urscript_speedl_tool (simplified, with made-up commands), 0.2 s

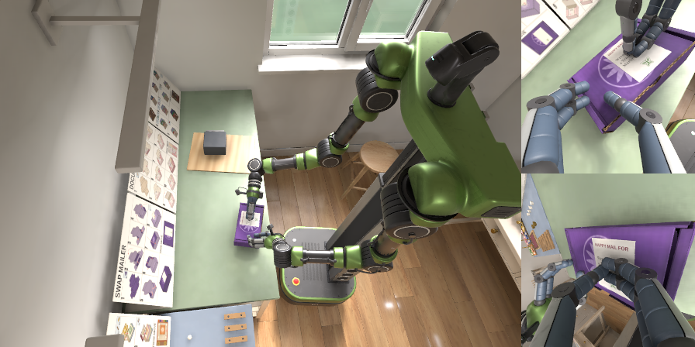R 33 1315 569, -9 77 -64, 5 64 76, 0, tips 0 -8 145, 12 0 145, -12 0 145. L 62 1317 476, -67 61 42, 71 37 60, 20, tips 0 3 143, 12 -34 147, -12 -34 146. Base. Camera 1387, 5 85 52, 100 -6 0

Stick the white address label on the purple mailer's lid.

right: speedl(in_tool([-0.044, 0.001, 0.000, 0.00, 0.00, 0.00]), a=5)
right: rq_move(255)
right: set_thumb([0.000, 0.000, 0.000])
right: set_index([0.000, 0.000, 0.000])
right: set_middle([0.000, 0.000, 0.000])
left: speedl(in_tool([0.000, 0.000, 0.000, 0.00, 0.00, 0.00]), a=5)
left: rq_move(211)
left: set_thumb([0.000, 0.000, 0.000])
left: set_index([0.000, 0.000, 0.000])
left: set_middle([0.000, 0.000, 0.000])
set_base([0.000, 0.000, 0.00])
